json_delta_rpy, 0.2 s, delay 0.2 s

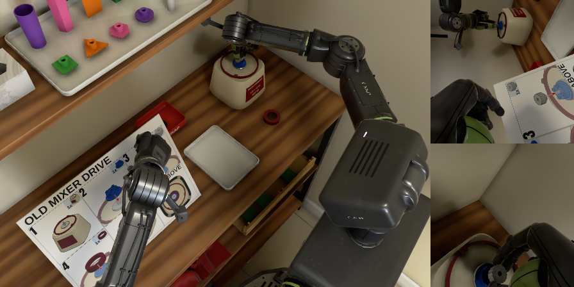R 588 -434 167, 2 1 -100, 18 -98 -1, 18, tips 14 29 124, 23 62 125, 6 62 125, -10 42 60, -22 40 55. L 512 93 295, 69 6 -72, -8 100 0, 30, tips 15 -15 124, 15 -78 126, 7 -43 74, -10 -40 66, -21 -39 60. Base. Camera 75 409 1144, 32 -45 -84, -80 -60 1

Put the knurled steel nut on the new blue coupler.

{"right": {"position": {"x": -0.2, "y": 0.1, "z": 1.1}, "rotation": {"roll": 0.1, "pitch": 0.1, "yaw": -10.1}, "grip": 0.03, "thumb": {"thumb_x": 0.4, "thumb_y": -1.3, "thumb_z": 0.0}, "index": {"index_x": -0.1, "index_y": 0.6, "index_z": -0.6}, "middle": {"middle_x": 0.1, "middle_y": -0.1, "middle_z": -0.5}, "ring": {"ring_x": -1.0, "ring_y": 0.6, "ring_z": -1.2}, "little": {"little_x": -1.0, "little_y": 0.9, "little_z": -1.2}}}
